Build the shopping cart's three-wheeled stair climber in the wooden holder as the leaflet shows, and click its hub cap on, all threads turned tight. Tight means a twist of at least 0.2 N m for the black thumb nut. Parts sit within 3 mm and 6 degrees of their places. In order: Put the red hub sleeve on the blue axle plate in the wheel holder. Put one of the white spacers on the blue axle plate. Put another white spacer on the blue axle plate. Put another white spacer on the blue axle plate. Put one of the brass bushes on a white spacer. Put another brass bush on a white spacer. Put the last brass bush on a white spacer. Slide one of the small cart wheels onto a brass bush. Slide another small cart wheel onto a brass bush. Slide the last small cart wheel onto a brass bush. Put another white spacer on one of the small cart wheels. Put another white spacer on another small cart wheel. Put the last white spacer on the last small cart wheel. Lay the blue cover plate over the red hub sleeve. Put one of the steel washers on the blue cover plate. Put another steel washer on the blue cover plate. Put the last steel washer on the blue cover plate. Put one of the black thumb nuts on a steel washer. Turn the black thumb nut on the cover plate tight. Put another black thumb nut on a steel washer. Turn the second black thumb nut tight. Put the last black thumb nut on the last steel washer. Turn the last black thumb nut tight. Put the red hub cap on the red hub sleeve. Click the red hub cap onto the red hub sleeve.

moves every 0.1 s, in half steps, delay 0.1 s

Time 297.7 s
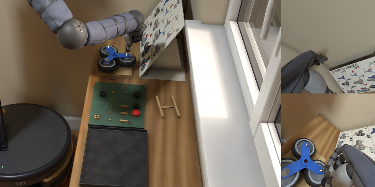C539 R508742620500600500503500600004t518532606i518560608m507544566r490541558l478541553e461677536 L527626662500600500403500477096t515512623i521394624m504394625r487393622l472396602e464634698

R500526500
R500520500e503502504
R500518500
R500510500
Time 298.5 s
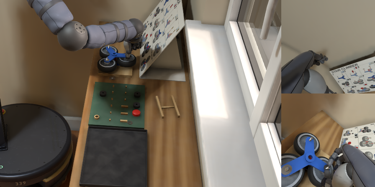C539 R508750620500600500503500600004t518532606i518560608m507544566r490541558l478541553e461679538 L527626662500600500403500477096t515512623i521394624m504394625r487393622l472396602e464634698

Rt500499500i500501500
Rt501498500i500503500
Rt500496500i499504500
Rt499494500i499508500m500500504r500500502l500499502
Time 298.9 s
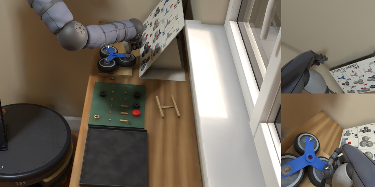C539 R508750620500600500503500600006t518531607i518562608m507544566r490541558l478541553e461679538 L527626662500600500403500477096t515512623i521394624m504394625r487393622l472396602e464634698

Rm500500506r500500504l501498503
Rm500500506l501498503
Rm499500504r500500504l501499503
Rm499500503r500500502
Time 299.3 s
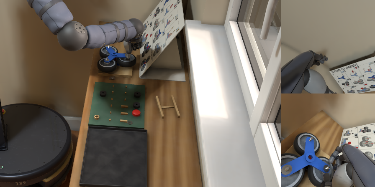C539 R508750620500600500503500600015t517526607i517569608m507544572r490541562l479539556e461679538 L527626662500600500403500477096t515512623i521394624m504394625r487393622l472396602e464634698

R500498500m500500502r500500502l500500502
R500488498r500500502
R499476496l500500502
R500472488500504500500
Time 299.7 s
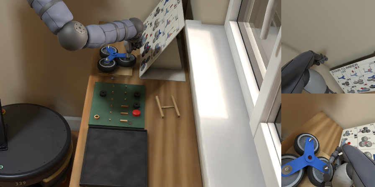C539 R508748620500600500503500600015t517525607i517569608m506543574r490541565l479539558e461679538 L527626662500600500403500477096t515512623i521394624m504394625r487393622l472396602e464634698

R501476480500508500500r500499501
R502484471500510500500
R501494464500512500500
R501502449500516500500
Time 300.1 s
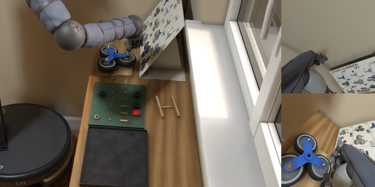C539 R508744615500600500509500600015t517525607i517569608m506544574r490540566l478539560e460676534 L527626662500600500403500477096t515512623i521394624m504394625r487393622l472396602e464634698

R503506431500522500500
R504510413500528500500
R504514398500534500500
R506514394500536500500
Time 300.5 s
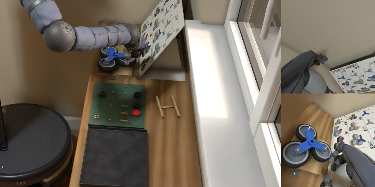C539 R509745599500600500526500596015t517525607i517569608m506544574r490540566l478539560e453672524 L527626662500600500403500477096t515512623i521394624m504394625r487393622l472396602e464634698

R506514394500536500500
R506516394500536500500
R505516392500534500500
R505516392500534500500e472462472
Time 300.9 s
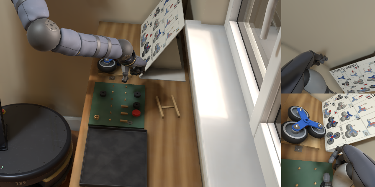C539 R510749576500600500551500586015t517525607i517569608m506544574r490540566l478539560e444665514 L527626662500600500403500477096t515512623i521394624m504394625r487393622l472396602e464634698

R505516392498536500500
R506516394498536500500
R506516394500536498500
R505516392500536498500
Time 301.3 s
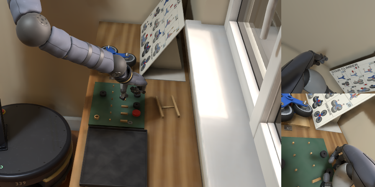C539 R511752553500600500572500570015t517525607i517569608m506544574r490540566l478539560e438658509 L527626662500600500403500477096t515512623i521394624m504394625r487393622l472396602e464634698

R504516396500534500500
R504512411500528500500
R503510431498522500500
R501506462498514500500
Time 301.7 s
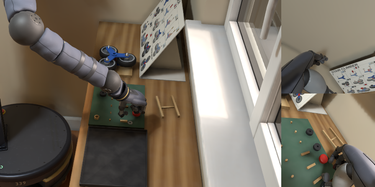C539 R512755532500600500586500551015t517525607i517569608m506544574r490540566l478539560e434656507 L527626662500600500403500477096t515512623i521394624m504394625r487393622l472396602e464634698

hold
hold
hold
R498520502
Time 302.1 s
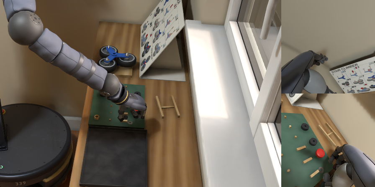C539 R512756529500600500588500548015t517525607i517569608m506544574r490540566l478539560e433656507 L527626662500600500403500477096t515512623i521394624m504394625r487393622l472396602e464634698

R499540504
R497542505
R500528500
R500512500
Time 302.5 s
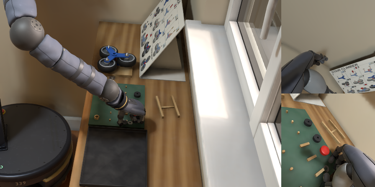C539 R512762530500600500588500548015t517525607i517569608m506544574r490540566l478539560e433661508 L527626662500600500403500477096t515512623i521394624m504394625r487393622l472396602e464634698

hold
hold
Ri499500500
R500502500t501504500i500496500
Rt500505500i500495500
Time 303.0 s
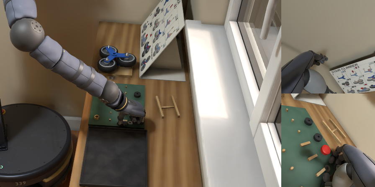C539 R512763530500600500588500548015t517525607i517568607m506544574r490540566l478539560e433663509 L527626662500600500403500477096t515512623i521394624m504394625r487393622l472396602e464634698

hold
Ri501495501
Rt500502500
Ri500495500
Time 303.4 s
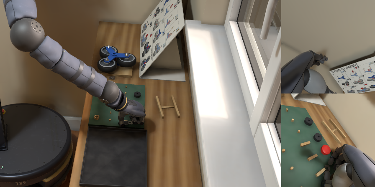C539 R512763530500600500588500548007t517530607i518562608m506544574r490540566l478539560e433663509 L527626662500600500403500477096t515512623i521394624m504394625r487393622l472396602e464634698

Rt500503500i500495500
Rt500503500i500495500
Rt500500499i500499500
Rt501502498i501498498m500500499r500500499l500501499
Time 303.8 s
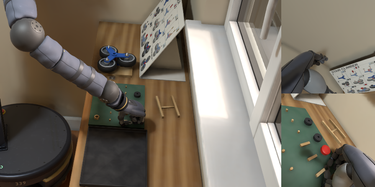C539 R512763530500600500588500548004t517532607i518559608m507544574r490540566l478539560e433663509 L527626662500600500403500477096t515512623i521394624m504394625r487393622l472396602e464634698

Rt501503498i501497498m500500497r500500497l501500497
R500494500t501504498l501500497
R498482500i500496499m500500497r500500497l501501497
R500466502m500500497r500500497l501500497
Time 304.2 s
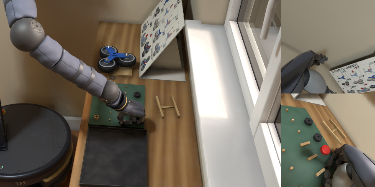C539 R512763530500600500588500548003t518533606i519559608m507544571r490540563l479539557e433663509 L527626662500600500403500477096t515512623i521394624m504394625r487393622l472396602e464634698

R499458506500498500500t500502499m500500497l500500498
R498466516500496500500t500501499i501496498m500500497r500501498l500501498
R492482531500494500500l500501499
R486488558500490500500l500501500e514480498
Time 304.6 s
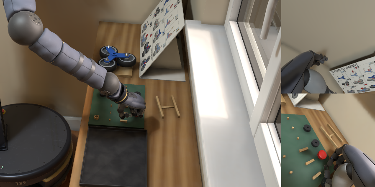C539 R511756532500600500587500549003t518533606i518559608m507544568r490540560l479540554e433656507 L527626662500600500403500477096t515512623i521394624m504394625r487393622l472396602e464634698

R481486583500486500500t499501499r500501500
R477482600502484500500
R474482606502482500500
R473484609500482500500
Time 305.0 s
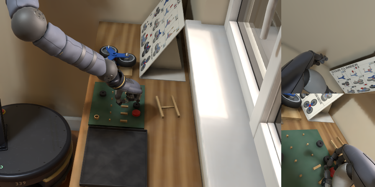C539 R507752550500600500581500558004t518533607i518559608m507544567r490541560l478541554e436652506 L528626662500600500403500477096t515512623i521394624m504394625r487393622l472396602e464634698

R473484609500482500500
R474484606500482500500
R474486606500480502500
R475486608500480500500
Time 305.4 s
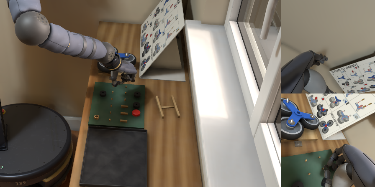C539 R502749573500600500572500569004t518532607i518559608m507544567r490541560l478541554e437657508 L527626662500600500403500477096t515512623i521394624m504394625r487393622l472396602e464634698

R477484608500482500500
R474484606500482500500
R474482606502482500500
R474482606502482500500
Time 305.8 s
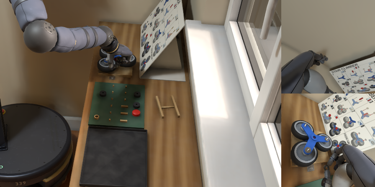C539 R497746596500600500562500578004t518532607i518559608m507544567r490541560l478541554e441666514 L527626662500600500403500477096t515512623i521394624m504394625r487393622l472396602e464634698

R474484606500482500500
R475486608500480500500
R474486605500482500500
R478486590500484500500
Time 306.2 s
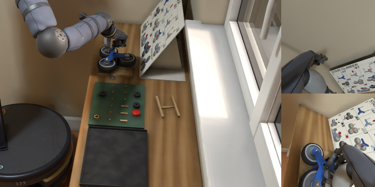C539 R491743619500600500551500586004t518532607i518559608m507544567r490541560l478541554e447678524 L527626662500600500403500477096t515512623i521394624m504394625r487393622l472396602e464634698

R484490571500488500500
R489496540
R496498513500498500500
hold
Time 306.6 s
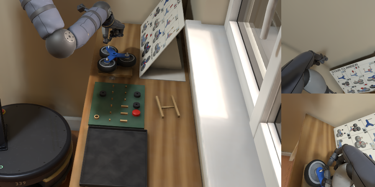C539 R488741632500600500545500589004t518532607i518559608m507544567r490541560l478541554e452684534 L527626663500600500403500477096t515512623i521394624m504394625r487393622l472396602e464634698

hold
R502518498504500499500
R502536500
R500536498504500499500
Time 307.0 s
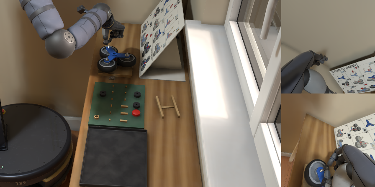C539 R488743631500600501544499590004t518532607i518559608m507544567r490541560l478541554e452685534 L527626662500600500403500477096t515512623i521394624m504394625r487393622l472396602e464634698

R500526500
R500522498
R500518500
R500512500
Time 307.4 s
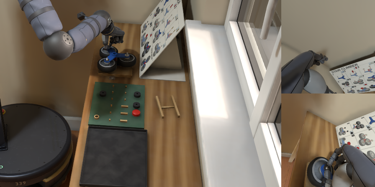C539 R489749631501600502544498590004t518532607i518559608m507544567r490541560l478541554e450687535 L527626662500600500403500477096t515512623i521394624m504394625r487393622l472396602e464634698

hold
hold
hold
Rt500501500i500498499m500500501
Rt501500500i500499500m500500501
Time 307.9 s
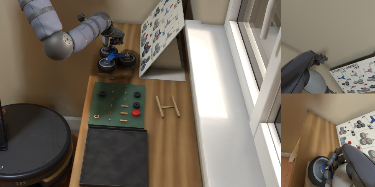C539 R489750631501600502544498590003t517533607i518559608m507544567r490541560l478541554e450687535 L527626662500600500403500477096t515512623i521394624m504394625r487393622l472396602e464634698

Rt500498500i500502500m500500499
Rt500497500i500503500m500500499
Rt499495500i499507500m500500501r500500501
Rt500496500i499506500m500500504r500500502l500500502
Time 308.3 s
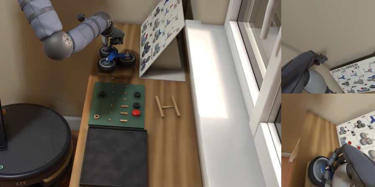C539 R489750631501600502544498590006t517531607i518560608m507544567r490541560l478541554e450687535 L527626662500600500403500477096t515512623i521394624m504394625r487393622l472396602e464634698

Rt500498500m500500505
Rm500500505r500500502
R500492500r500500502l500500502
R500480500e510488497
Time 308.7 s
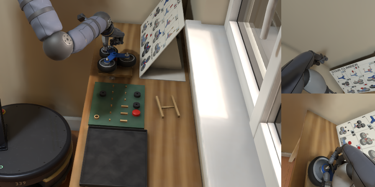C539 R489750631501600502544498590012t517527607i517566608m507543572r490541562l478541556e450687535 L527626662500600500403500477096t515512623i521394624m504394625r487393622l472396602e464634698

R500472500m500500501r500500502
R500472500l500500501
R500478500
R500488500r500499501
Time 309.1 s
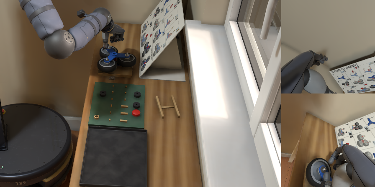C539 R488745631501600502544498590012t517527607i517566608m507543574r490541565l478540558e451685534 L527626662500600500403500477096t515512623i521394624m504394625r487393622l472396602e464634698

Rl501499501
Rr500499501
hold
Rt500499501i500501502m500500501
Rt501494509i500509511m499501512
Rt501480517i501524517m498510532
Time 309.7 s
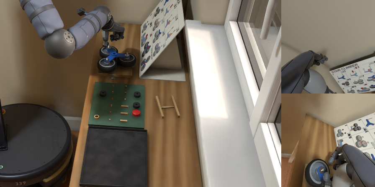C539 R489744631501600502544498590013t517527607i517567610m507543575r490540566l479539559e452684534 L527626662500600500403500477096t515512623i521394624m504394625r487393622l472396602e464634698

Rt500469515i503533512m499538546
Rt498470507i505525504m501559536
Ri505511500m502545517
Rt498491498i504506499m501527502
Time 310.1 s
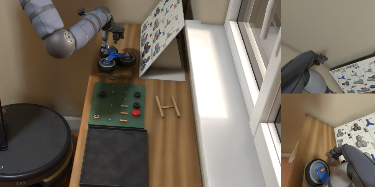C539 R489744631501600502544498590087t517493624i521602625m506589625r490540566l479539559e452684534 L527626662500600500403500477096t515512623i521394624m504394625r487393622l472396602e464634698

Rm500511500
hold
R500492486498494500500t499512501i500488501m500489500
R499480460498484500500t499517501m500488499
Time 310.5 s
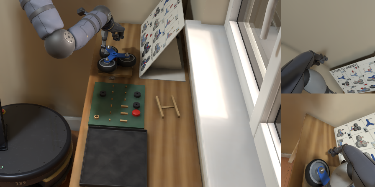C539 R488744631501600502544498590096t516488623i524606624m506606626r490540566l479539559e452684534 L527626662500600500403500477096t515512623i521394624m504394625r487393622l472396602e464634698

R497476434500474498500t500515501i500488500m500490499
R496482416500468500500t500513500i500489500m500488500
R495488406500464500500t500514500i500488500m500488500
R497494404500464500500t500514500i500488500m500488500
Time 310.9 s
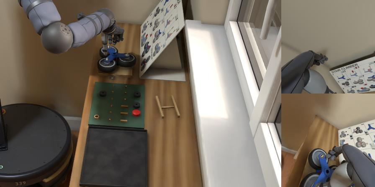C539 R488739616501600501525498597064t515509624i524587625m506588625r490540566l479539559e451673524 L527626662500600500403500477096t515512623i521394624m504394625r487393622l472396602e464634698

R495502406498464500500t500505500i500488500m500488500
R495506408498462500500t500502500i500495500m500495500
R495514406498462502500t500502500i500495500m500495500
R495522406500462502500i500498500m500497500
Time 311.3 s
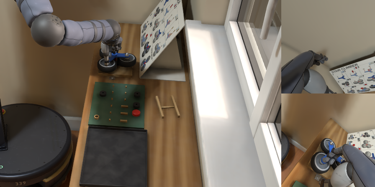C539 R487740596501600501498499600043t515517624i524575625m506577625r490540566l479539559e447661515 L527626662500600500403500477096t515512623i521394624m504394625r487393622l472396602e464634698

R495530406500462500500t500503500i500497500m500498500
R495536406498462500500t501514497i499492498m500493498r500500498l500500498
R496534414498464500500t500504500i500498500m500498500r499500500l500499500
R498530428500470500500t500497500i500502500m500501500
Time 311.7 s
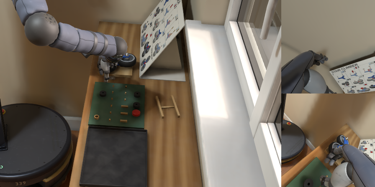C539 R486747575500600500472500596028t516526623i523569624m506571624r490540565l479539558e443659512 L527626662500600500403500477096t515512623i521394624m504394625r487393622l472396602e464634698

R497522452500480500500m500503501r500500501l500500501
R499510478
hold
R500498502
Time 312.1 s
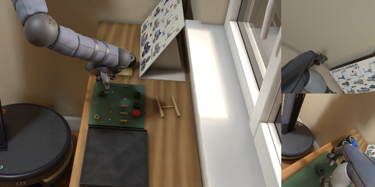C539 R486750567500600501460499592037t515520624i523573625m506573625r490540566l478539559e443660512 L527626662500600500403500477096t515512623i521394624m504394625r487393622l472396602e464634698

hold
hold
R500518500
R498536502
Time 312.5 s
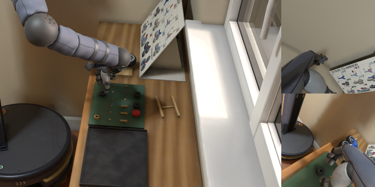C539 R486750567500600500460500592038t515520624i523573625m506573625r490540566l478539559e443660512 L527626662500600500403500477096t515512623i521394624m504394625r487393622l472396602e464634698

R498540502498498500500
R498532500
R498518500500500500500
hold
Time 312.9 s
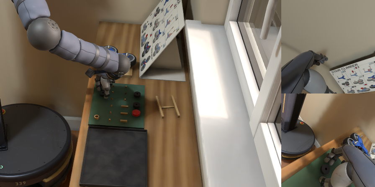C539 R485758567500600500460500591038t515520624i523573625m506573625r490540566l478539559e444664514 L528626662500600500403500477096t515512623i521394624m504394625r487393622l472396602e464634698

hold
Rt500503500i500497500m500496500
Rt500504500i500496500m500495500
Rm500495500
Rt500503500i500496500m500495500
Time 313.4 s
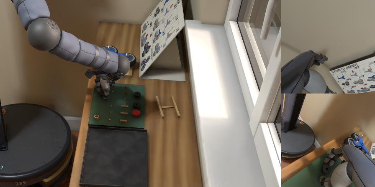C539 R485758567500600500460500592033t515522624i523570625m506570625r490540566l478539559e444665514 L527626662500600500403500477096t515512623i521394624m504394625r487393622l472396602e464634698

Rt500503500i500496500m500495500
Ri500496500m500495500
Rt500503500i500496500m500495500
Rt500503500i500496500m500495500
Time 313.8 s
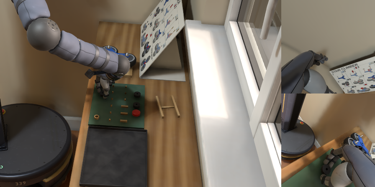C539 R485758567500600500460500592024t515526624i523566625m506564625r490540566l478539559e444665514 L527626662500600500403500477096t515512623i521394624m504394625r487393622l472396602e464634698

Rt500501500i500496500m501500500
Rt500499500i500498500m500501500
Rt500505499m500497499
Rt501511498i499497499m500494498r500500497l501500498
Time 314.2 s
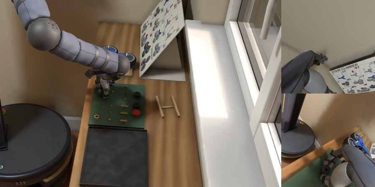C539 R485758567500600500460500592022t515525624i524563625m507562626r490540566l478539559e444665514 L527626662500600500403500477096t515512623i521394624m504394625r487393622l472396602e464634698

R500498500t501509498i500498499m500495498
R500486500t500509498i500497499r500500497l501500497
R503474504t500509498i500496499m499495498r500500497
R511462523500494500500t500510498i499495499m499494498r500500497l501500498
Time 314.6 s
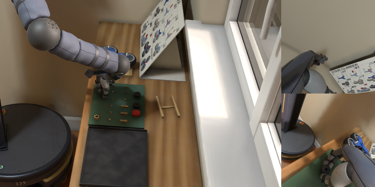C539 R485757567500600500460500592019t516528624i524563625m507561625r490540563l479539557e443664514 L527626662500600500403500477096t515512623i521394624m504394625r487393622l472396602e464634698

R519458550500486500500r500500497l500500498
R530460573500478500500t500511497i499494498m500494498r500500497l500500498e543512530
R536468588500474500500l500500498
R539472594500474500500r500501498l500501498
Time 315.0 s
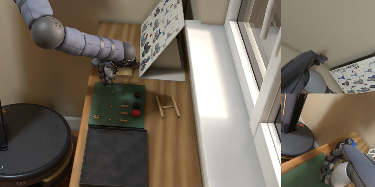C539 R489749576500600500452500587018t516528624i524562625m506561625r490540560l479539554e448664517 L527626662500600500403500477096t515512623i521394624m504394625r487393622l472396602e464634698

R537472596500474500500r500501498
R539470594500474500500
R537470594500472500500i499495499r499501499l500501499
R537472594500472500500
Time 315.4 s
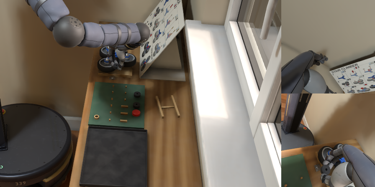C539 R498743596500600500435500576018t515528624i524562625m506561625r490540557l479540552e461670531 L527626662500600500403500477096t515512623i521394624m504394625r487393622l472396602e464634698

R537472592500474500500e559502589
R533476578500478498500r500502499l500501499
R524480559500484498500
R513490533500492500500
